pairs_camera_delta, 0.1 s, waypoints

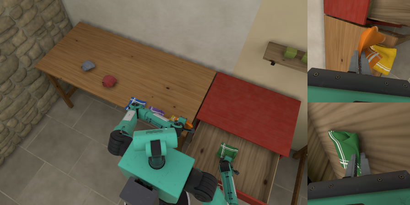R 562 434 1743, 33 -11 94, -33 92 22, 9. L 208 132 1546, 36 -18 92, -30 91 29, 4. Base. Camera 2385, -4 -52 -85

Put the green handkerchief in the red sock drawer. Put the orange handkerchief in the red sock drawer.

R: position x=+1 y=+0 z=+3 rotation rx=-0.7 ry=-0.4 rz=+0.4 grip=+7 | L: position x=+1 y=-1 z=+0 rotation rx=+0.6 ry=+0.4 rz=-0.2 grip=+2 | base forward=+0 left=+0 turn_left=+0.0
